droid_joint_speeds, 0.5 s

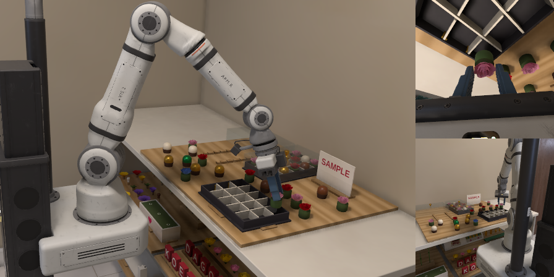R joints 28 13 121 -13 27 28, 484 -251 872, 24 -25 -94, 71 71 0, 36. Torso joints 362. Base. Camera -265 -1177 1404, 46 83 -31, 88 -47 6

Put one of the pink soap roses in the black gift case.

[0.00, 0.04, 0.01, -0.02, -0.05, 0.02, 0.72, 0.000, 0.000, 0.000, 0.000]
